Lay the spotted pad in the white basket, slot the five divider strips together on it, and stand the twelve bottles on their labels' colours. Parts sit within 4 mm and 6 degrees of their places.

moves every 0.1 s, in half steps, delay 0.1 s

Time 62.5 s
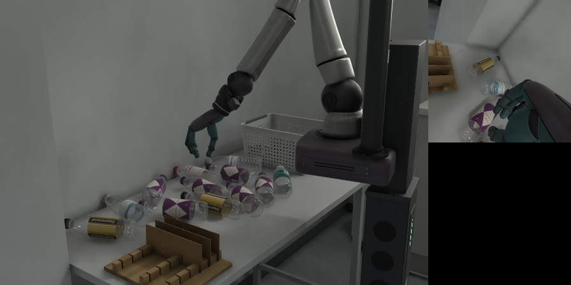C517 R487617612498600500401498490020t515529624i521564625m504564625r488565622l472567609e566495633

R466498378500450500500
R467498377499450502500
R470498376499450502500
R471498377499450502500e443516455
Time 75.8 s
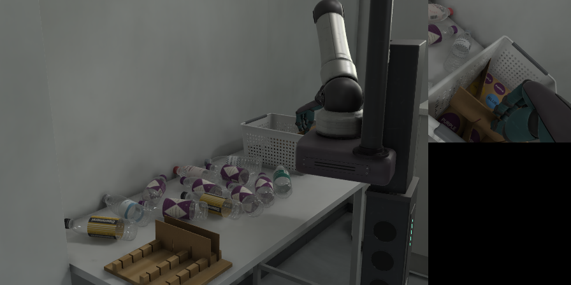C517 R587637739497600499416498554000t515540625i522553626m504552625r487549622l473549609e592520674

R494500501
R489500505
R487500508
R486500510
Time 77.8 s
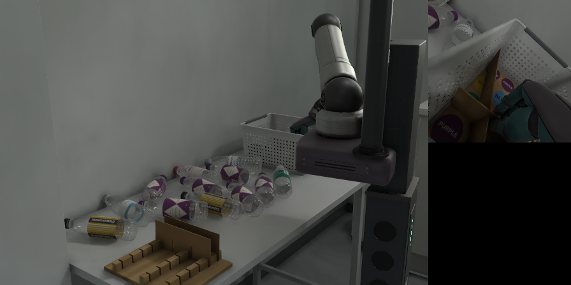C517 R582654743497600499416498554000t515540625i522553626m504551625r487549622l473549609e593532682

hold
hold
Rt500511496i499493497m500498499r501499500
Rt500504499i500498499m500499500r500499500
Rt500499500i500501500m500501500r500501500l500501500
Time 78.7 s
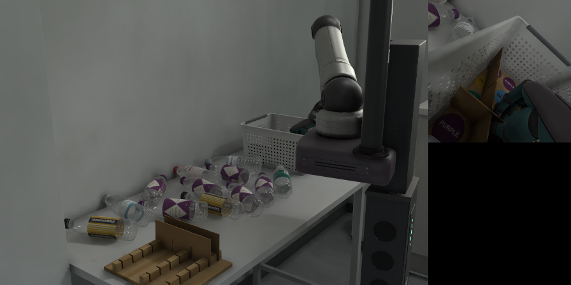C517 R582656742497600499416498554006t515536625i522557626m504555625r487554622l472553609e593533683

Rt500496500i499504500r500507500l500508500
Rt500499500l501504500
Rt500501500
hold
hold
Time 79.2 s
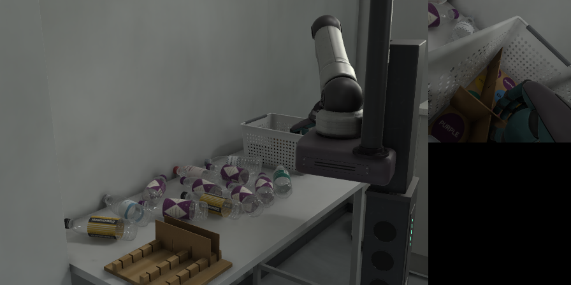C517 R582656743497600499416498554016t515531624i521563626m504562625r487563622l473565610e593533683

R500494497t500499500i500501500m500501501r500501500l500501500
R500476497
R498456499502504501500t500494500i500505499m500506500r500506500l500506500
R496450502504514501500t500483500i500517500m500515500r500514500l500514500
R490458503504526501500t500472500i500527500m500528500r501522501l498526498
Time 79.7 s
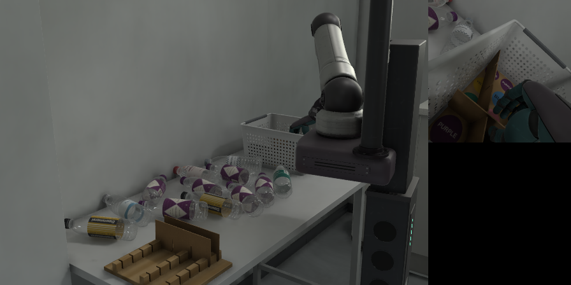C517 R582652743496600499416497554023t515528624i521566625m504566625r487566622l473568610e592531682

R488474506504536501500t501468500i500534500m500535500r500532501l499530494
R487484505504540501500t501475499m500528500r500529500l500522494
R487492505507542500500t500483498r500519498l501512495e501476484
R487492505507542500500i500505498r500509498l501506497e504476483
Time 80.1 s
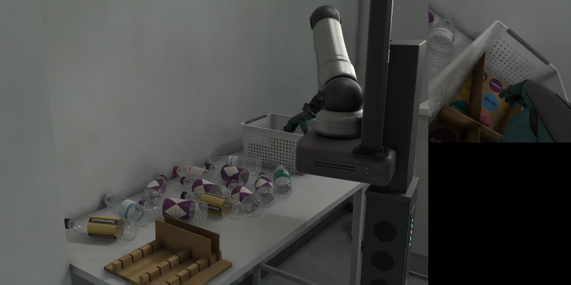C517 R580647744496600503428495570095t515493624i521602625m503603626r487602623l472601604e591525678

R487492505507542500500
R487492505506542499500
R487492505506542499500
R485494504506542499500
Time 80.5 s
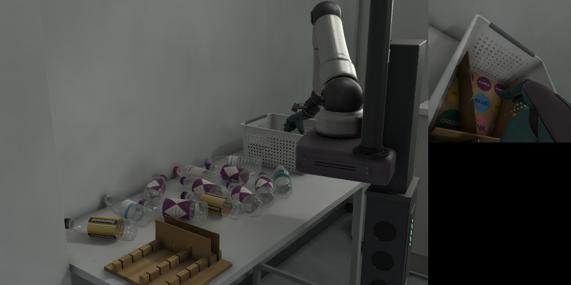C517 R578646746497600507447492585096t515488623i521601626m503606626r487607621l472605602e591522676

R487494505507542500500
R487494505507542500500
R488494506507542500500
R488492506507542500500
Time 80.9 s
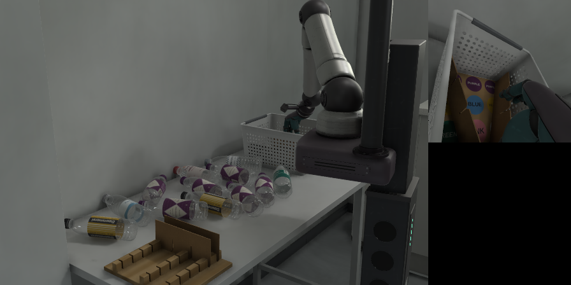C517 R576645747500599511469489594096t515487623i521601626m503606626r487607621l472605602e581520674

R488492506507542500500
R487490508507542500500
R485490507507544500500
R485492507506544499500
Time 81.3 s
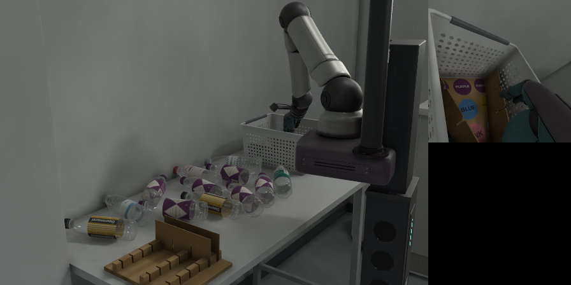C517 R574644749502599514492486599096t515487623i521601626m503606626r487607621l472605602e565522671

R485492507506544499500
R487492508507542500500
R487492508507542500500
R487494508507542500500
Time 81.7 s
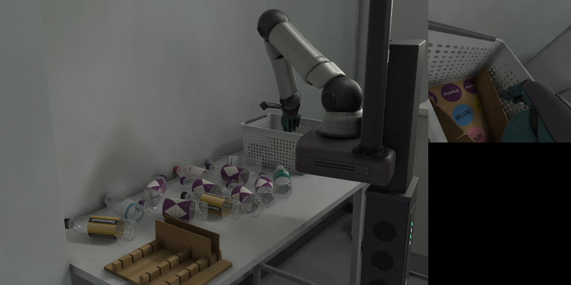C517 R572643750506598516517483597096t515487623i521601626m503606626r487607621l472605602e547527666

R484492509507542500500
R484492509507542500500
R485492507506542499500
R485494507506542499500
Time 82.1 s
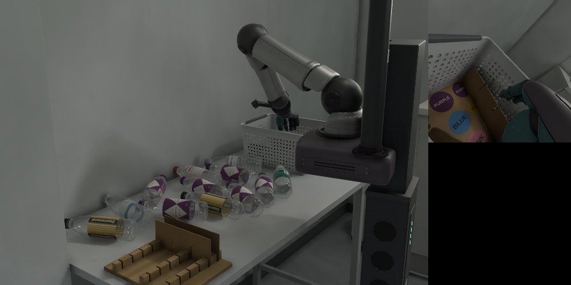C517 R569642752510598518540479589096t515487623i521601626m503606626r487607621l472605602e530537658

R485506507506540499500
R487522508506534499500
R494546505506524499500
R500560507
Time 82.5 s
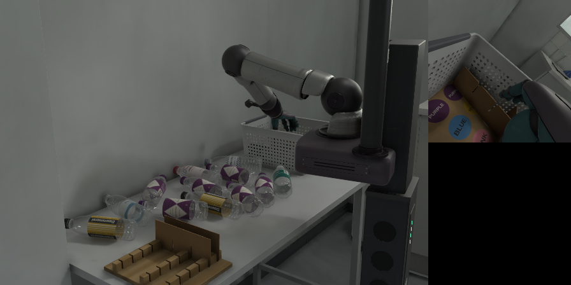C517 R567644753514597518559477578096t515487623i521601626m503606626r487607621l472605602e517553651

R514550515
R523530526
R532510535
R534502536
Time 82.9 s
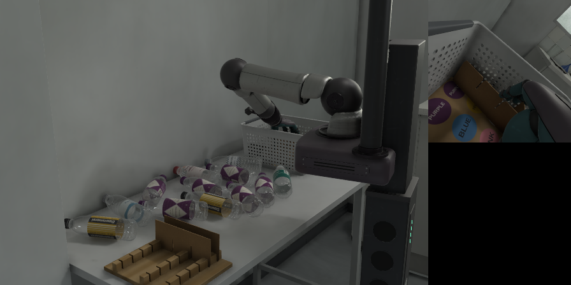C517 R569652756515597519561476575096t515487623i521601626m503606626r487607621l472605602e516564652

R525500527
R514496515499500502500
R505486503489500509500
R503472500479500517500
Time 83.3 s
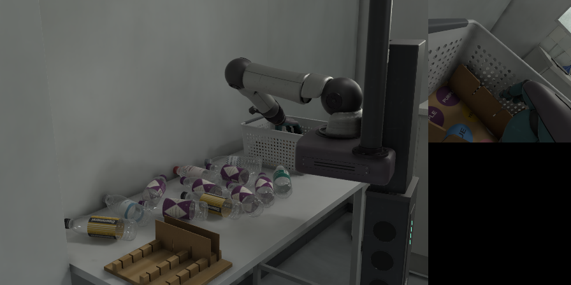C517 R572652760515597518561476576096t515487623i521601626m503606626r487607621l472605602e520564658

R506466502470500525500
R508468506465500529500
R509480511464500531500
R509492511465500529500
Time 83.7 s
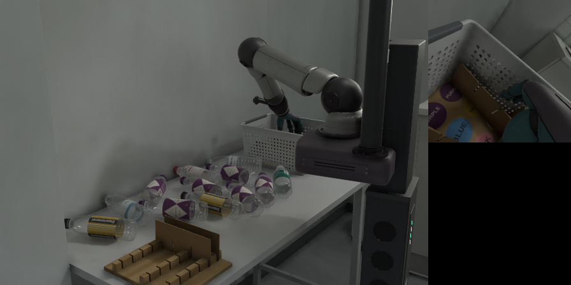C517 R573648760502600502563498577096t515487623i521601626m503606626r487607621l472605602e531549666

R507514507467498526500
R500530500472498522500
R490530486481500516500
R479520471
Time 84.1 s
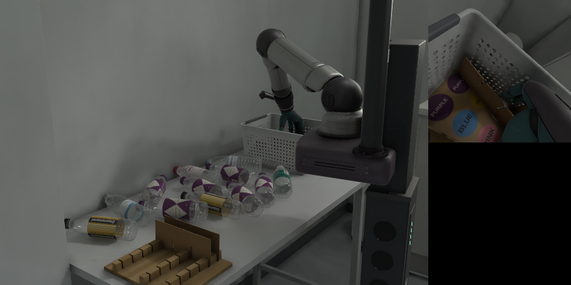C517 R573650761487598483561521576096t515487623i521601626m503606626r487607621l472605602e546543675

R473506462
R470500459
R481498472
R490494486501500498500
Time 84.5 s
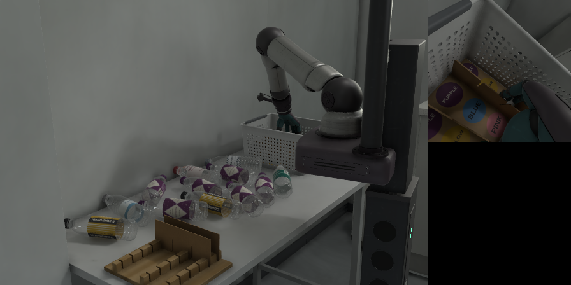C517 R568652755485597481561524575096t515487623i521601626m503606626r487607621l472605602e546541674

R501472496510500492500
R503444500518500485500
R507412500524500480500
R513392502525500481500
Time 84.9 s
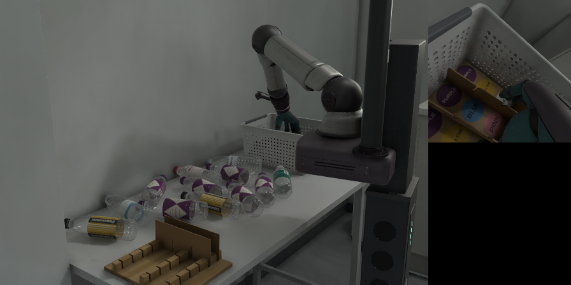C517 R568647755490599487562517577096t515487623i521601626m503606626r487607621l472605602e542539671

R517394500521500483500
R517408500516500487500
R512440501
R507470500505500496500
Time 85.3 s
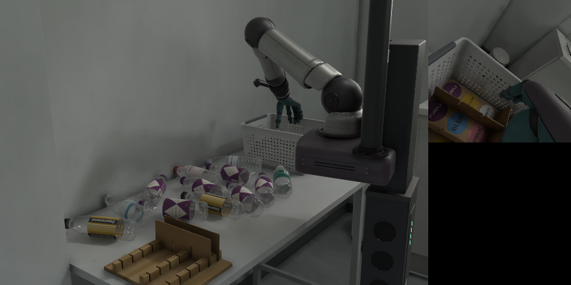C517 R571630756499600498563502578096t515487623i521601626m503606626r487607621l472605602e536533661

R503490500
hold
hold
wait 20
R497470493500496500500t500512502i500496500m501493500r500492500l500495503
